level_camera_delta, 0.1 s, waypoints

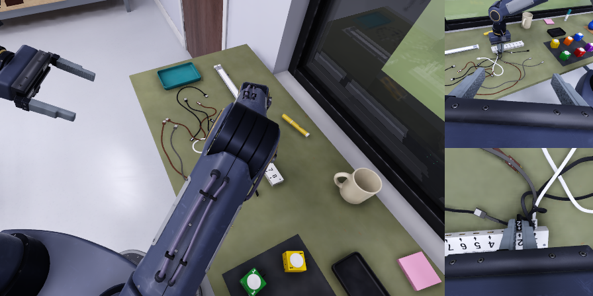R 93 683 458, -1 100 0, -43 0 90, 9. L -292 376 370, 87 48 -4, -3 -3 -100, 110. Camera 702, 2 84 54, 100 -3 0

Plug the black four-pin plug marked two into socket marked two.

R503500501502500499491 L500500500
